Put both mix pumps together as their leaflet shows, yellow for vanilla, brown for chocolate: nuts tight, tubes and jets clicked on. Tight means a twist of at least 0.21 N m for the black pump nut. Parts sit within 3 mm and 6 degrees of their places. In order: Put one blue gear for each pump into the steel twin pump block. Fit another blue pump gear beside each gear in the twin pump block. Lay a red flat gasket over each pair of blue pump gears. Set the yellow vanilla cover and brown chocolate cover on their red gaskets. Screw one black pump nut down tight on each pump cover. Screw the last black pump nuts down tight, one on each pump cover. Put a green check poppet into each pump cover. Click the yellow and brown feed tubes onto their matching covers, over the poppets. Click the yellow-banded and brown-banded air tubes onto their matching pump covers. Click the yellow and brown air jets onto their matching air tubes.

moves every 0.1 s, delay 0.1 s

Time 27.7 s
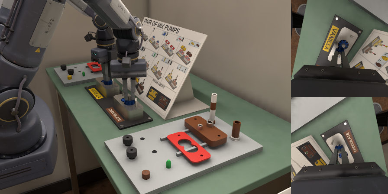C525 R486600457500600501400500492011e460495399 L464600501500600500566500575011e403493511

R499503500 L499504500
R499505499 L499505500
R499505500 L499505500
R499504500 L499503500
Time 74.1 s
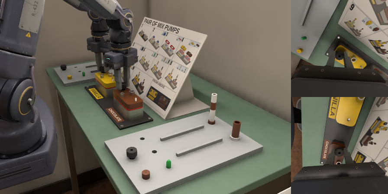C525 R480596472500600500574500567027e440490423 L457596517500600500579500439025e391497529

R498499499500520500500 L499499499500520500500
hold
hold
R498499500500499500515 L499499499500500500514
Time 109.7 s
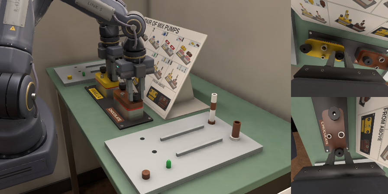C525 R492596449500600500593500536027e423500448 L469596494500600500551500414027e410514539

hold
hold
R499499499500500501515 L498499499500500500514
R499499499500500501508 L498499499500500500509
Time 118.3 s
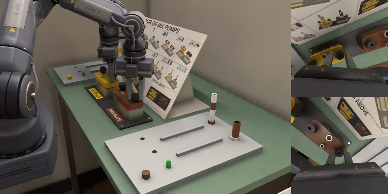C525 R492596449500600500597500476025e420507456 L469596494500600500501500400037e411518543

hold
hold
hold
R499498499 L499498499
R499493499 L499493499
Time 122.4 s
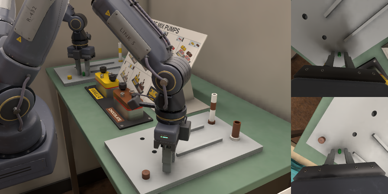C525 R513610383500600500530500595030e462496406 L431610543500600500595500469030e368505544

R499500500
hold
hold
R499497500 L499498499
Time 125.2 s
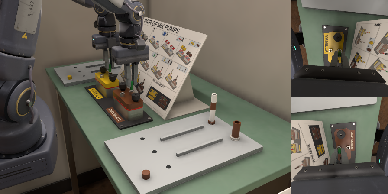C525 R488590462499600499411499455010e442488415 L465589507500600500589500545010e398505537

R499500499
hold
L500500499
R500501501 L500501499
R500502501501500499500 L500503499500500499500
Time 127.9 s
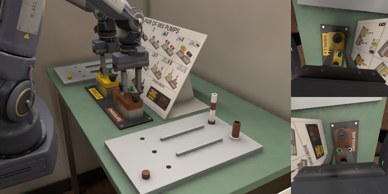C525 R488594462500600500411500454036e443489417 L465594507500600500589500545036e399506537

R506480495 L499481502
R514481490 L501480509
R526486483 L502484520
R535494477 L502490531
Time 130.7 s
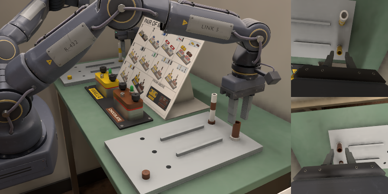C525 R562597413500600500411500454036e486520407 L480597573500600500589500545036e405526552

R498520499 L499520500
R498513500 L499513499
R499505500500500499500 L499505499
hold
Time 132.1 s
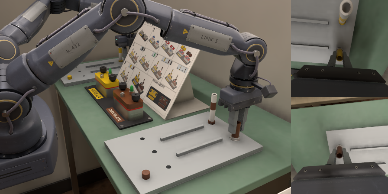C525 R562605413500600500411500454020e487522407 L480605573500600500589500545020e406530554

R499486500 L499489500
R497475501 L499478499
R492469504 L497471497
R480467511 L489466491
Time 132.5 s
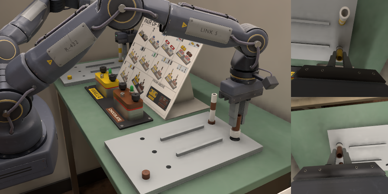C525 R562598413500600500411500454020e486520407 L480599573500600500589500545020e405528553

R467472520 L481466483
R458478526 L476469475
R454485528e467469509 L475474468e474476492
R453488529 L478480461
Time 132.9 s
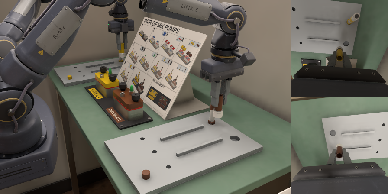C525 R548587422501600500411501454020e475507408 L472586565500600501589499545020e397517550

R452489530 L482484457
R452490529 L489488453
R453490529 L494490451499500500500
R453489529 L498492451
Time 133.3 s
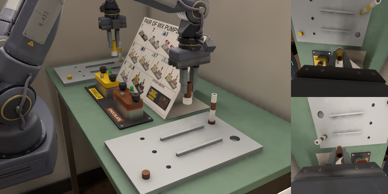C525 R528583435501600500411501454020e461496410 L466580547500600500589500545020e389508545

R453489530 L501493451
R454490529 L503493452
R453490529e475490501 L503493451
R453490529 L501493452
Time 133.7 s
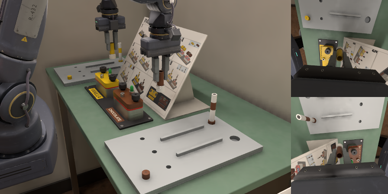C525 R509579448500600500411500454020e449490409 L466577526500600500589500545020e390503539

R454490529 L500495454
R460496524 L498501462
R470503518 L497507474
R482508511 L498510486e505503502
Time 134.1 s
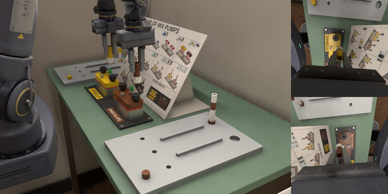C525 R491576460500600500411500454020e441487409 L466576509500600500589500545020e393501535

R492510504 L499509494e504504504
R498507501 L499505498
hold
L499500500
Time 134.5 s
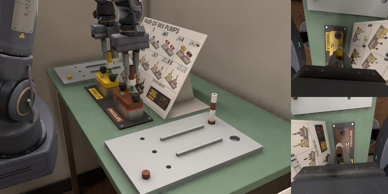C525 R488580462500600500411500454020e440487411 L466580506500600500589500545020e395502535

hold
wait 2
R499500499
R499501499 L499501499
R499503499 L499503498
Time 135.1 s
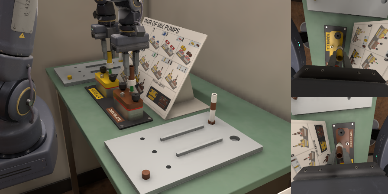C525 R488580462500600500411500454020e440487411 L466580506500600500589500545020e395502535

R499504499 L499504499
R499505499 L499505499
R499505499 L499505499
R499505500 L500505499
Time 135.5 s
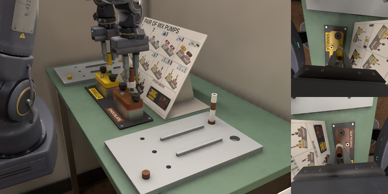C525 R488582462500600500411500454020e440487411 L465582506500600500589500545020e395503535

R499505500 L500505499
R500505499 L499505499
R500505499 L499505500
R499505499 L499505500
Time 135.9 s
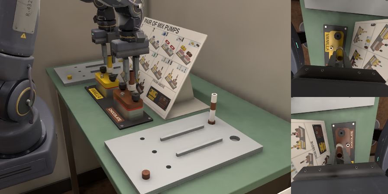C525 R488584462500600500411500454020e441487412 L466584506500600500589500545020e396503536

R499505499 L499505499
R499503499 L499504499
R499502500 L500502499501500499500
R499502500 L500502500
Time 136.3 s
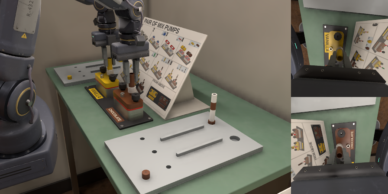C525 R488586462500600500411500454020e442488413 L466587506500600500589500545020e397504536

R499503499 L499502500
R499504499 L499504499
R500505499 L499505499
R500505499 L499505499
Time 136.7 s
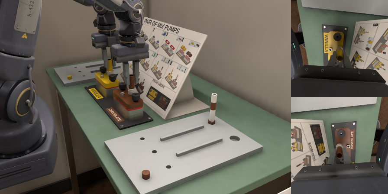C525 R488588462500600500411500454020e442488414 L466588506501600500589499545020e397504536

R499503499
L499502500
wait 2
R499499499 L499499499
hold
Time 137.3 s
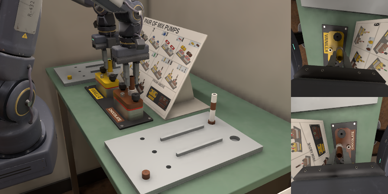C525 R488589462500600500411500454020e442488414 L466589506501600500589499545020e398504536

hold
hold
L499499499500500500500
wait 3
R499499499500500500515 L499499499500500500515
R499499499500500500512 L499499499500500500512
hold
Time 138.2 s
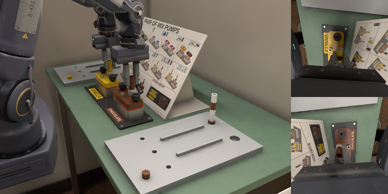C525 R488589462500600500411500454020e442488414 L466589506500600500589500545020e398504536

hold
hold
hold
hold
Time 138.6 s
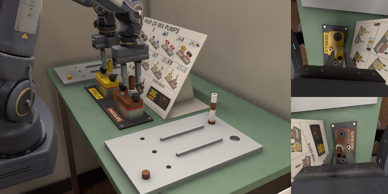C525 R488589462500600500411500454035e442488414 L465589506500600500589500545032e398504536

R499497500 L499495500
R499492500 L499489500
R500482499 L499479501
R501474499 L500472504
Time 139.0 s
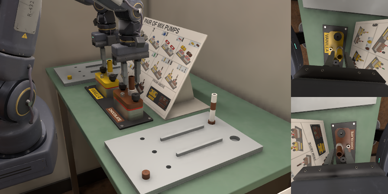C525 R488587462500600500411500454032e442488413 L465586506500600500589500546032e397504536

R506472497 L500475515
R513475493 L500484529
R523481487 L500493542
R532487482 L500498551
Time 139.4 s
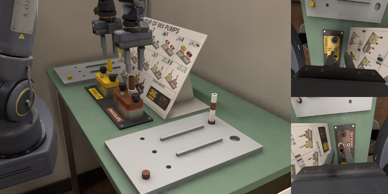C525 R492576460500600500411500454032e441487409 L466577515500600500589500545032e393502536

R538494478 L500501554
R540499476 L500502555
R539503475 L500502555e498513515
R538505476 L500502554e501515516
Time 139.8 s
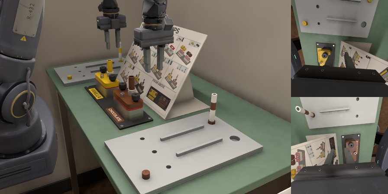C525 R508574451500600500411500454032e447489408 L467578538500600500589500545032e389504540

R540505476 L500502554
R540505477 L500502554
R541506479e525516510 L500501554
R543506482 L500501555
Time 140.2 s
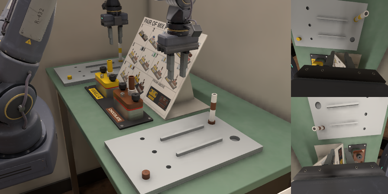C525 R525576441499600500411500454032e456493409 L468579562500600500589500545032e390510546

R543506486 L500502555
R543506489 L501503553
R538508494 L500504548
R530510497 L500505542
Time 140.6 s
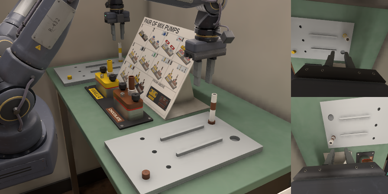C525 R544579435500600500411500454032e468502413 L468580585500600500589500545032e396519551

R518510499 L499508528
R508508500500500499500 L500509512
R502504499 L499505503
R500501499 L499501500
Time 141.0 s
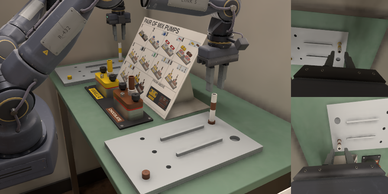C525 R551583435500600500411500454032e476510415 L469583595500600500589500545032e401526554

hold
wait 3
L500499498
hold
hold
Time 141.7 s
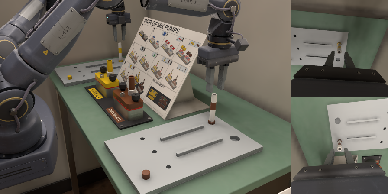C525 R551583435500600500411500454032e476510415 L469583595500600500589500545032e401527554

hold
R499504499 L499504499
R499511499 L499510499
R499520499 L499519499
R499524499 L500524499
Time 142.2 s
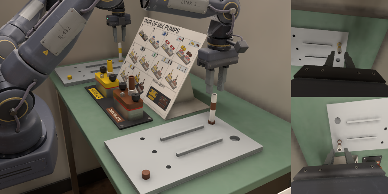C525 R551585435500600500411500454032e476510415 L469586595500600500589500545032e401527554

R499522499 L500522499
R499515499 L499514499e501509506
R499506499 L498506499
hold
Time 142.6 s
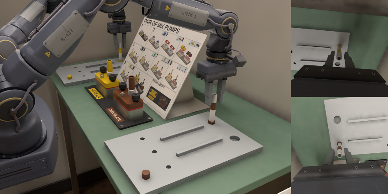C525 R551594435500600500411500454032e478512416 L469594595500600500589500545032e400530556

L499499499500500500500
hold
R499500499500500500468 L500499499500500500468
hold
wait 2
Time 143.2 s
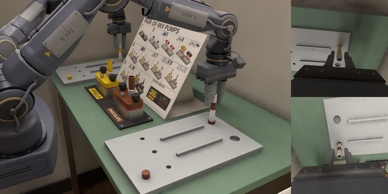C525 R551595435500600500411500454032e478512416 L469595595500600500589500545032e400530557

hold
hold
R500498499 L499498499
R500495499 L499493499
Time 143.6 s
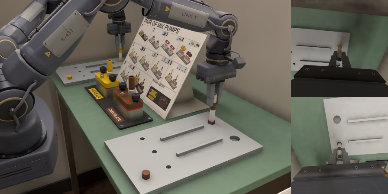C525 R551595435500600500411500454015e478512416 L469595595500600500589500545015e400530557

R499490499 L499486499
R499481500 L499475497
R497473499 L499466493
R490468499 L497463482
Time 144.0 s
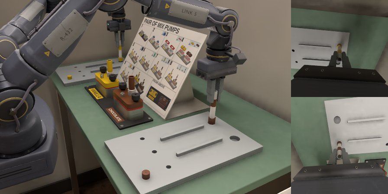C525 R551591435500600500411500454015e477511415 L469589595500600500589500545015e400528556

R482467499 L495465470
R471471500e476478496 L492473459
R463476501e470474494 L489479451
R457482503 L487486449
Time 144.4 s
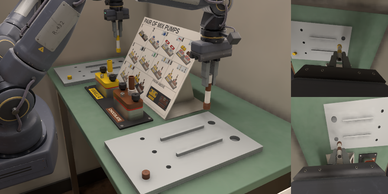C525 R544578435500600500411500454015e469503413 L467576584500600500589499546015e395518551

R455486504 L486491447
R456491506 L487495448
R456493508 L487496448
R456495510 L487496448e484484486
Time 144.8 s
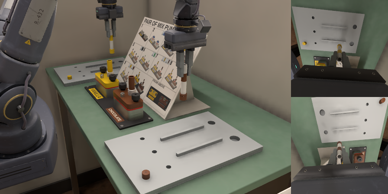C525 R525572438501600500411501454015e455493408 L461572562500600501589499545015e385506544

R454496512 L487496446
R455497514 L489497447
R457497516 L492497446
R459496517 L496497447
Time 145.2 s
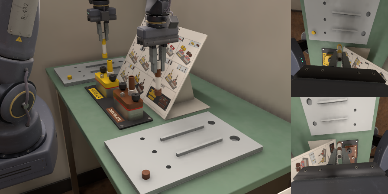C525 R506570444501600500411501454015e444487402 L456571540500600500589499546015e378499537

R458497520 L499497445
R460498520 L502497446
R464500520 L505498449
R471504517e491499505 L508503456
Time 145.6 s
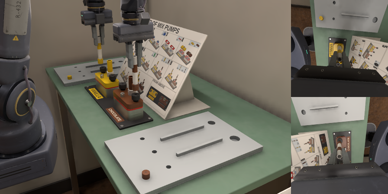C525 R490569452501600500411500454015e438485399 L455570517500600501589499546015e379496532

R479509513 L508508465
R489510506 L505511481
R495509503 L502510492
R498505500 L500506498
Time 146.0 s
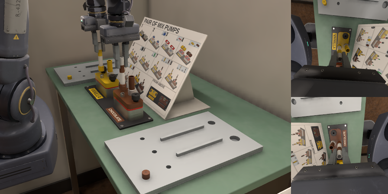C525 R481573458500600500411500454015e436485401 L458573503500600500589500545015e387497531

L499502499
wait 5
L499499500
hold
hold
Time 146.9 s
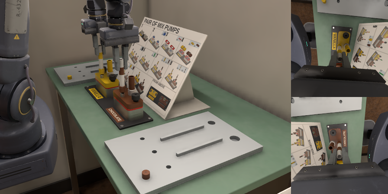C525 R481574458500600500411500454015e436485401 L458574502500600500589500545015e387497532

hold
R499500499 L499500499
R499501499 L500501499
R499503499 L500503499
R499504499 L499504500
R499504499 L499504500
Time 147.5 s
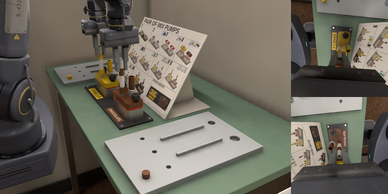C525 R481575458500600500411500454015e436485401 L458575502500600500589500545015e388498532

R499503500 L499503499
R499503500 L499504499
R499504500 L499505499
R499506499 L499507500
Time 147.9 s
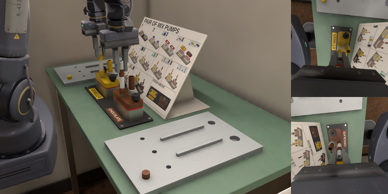C525 R481576458500600500411500454015e436485402 L458576502500600500589499546015e388498532

R499500500 L500500500
hold
L499500499
hold
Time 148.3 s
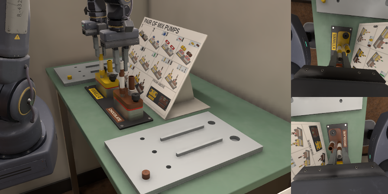C525 R481576458500600500411500454015e436485402 L458576502500600500589500546015e388498532

hold
R499500499
hold
R499501498501500501500 L499499499
hold
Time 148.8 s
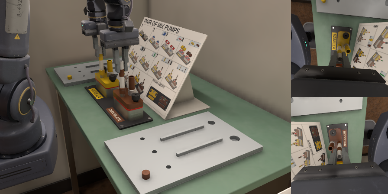C525 R481576458500600500411500454015e436485402 L458576502500600500589500546015e388498532

R499501499
L499500499
L499501500
R499499499 L499502500
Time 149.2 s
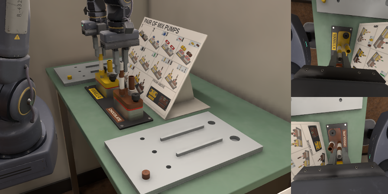C525 R480576458499600501411500454015e437485402 L458576502500600500589500545015e388498532

L499502499
L499502499
R499501499 L499502499
R499503499 L499503500
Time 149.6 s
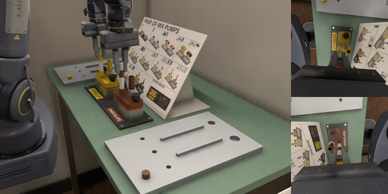C525 R480576458499600501411500454015e436485401 L458577502500600500589500546015e388498532

R499505499 L500504500
R499505499 L500505499
R499505499 L499505499
R499503499 L499503499
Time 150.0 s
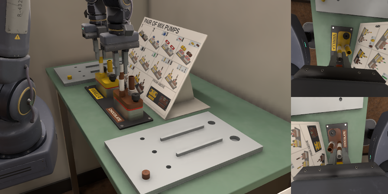C525 R480578458500600501411500454015e437485402 L458579502500600500589500546015e389498532

R499502499 L500503500
hold
hold
R500500499 L500499499
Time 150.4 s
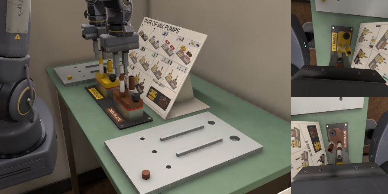C525 R480579458500600501411500454015e437485403 L458579502500600500589500545015e389498532

hold
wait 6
R499499499500500500519 L499499499500500500519
hold
hold
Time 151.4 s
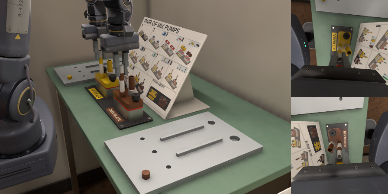C525 R480579458500600501411500454015e437485403 L458579502500600500589500545015e389498532

hold
hold
hold
hold
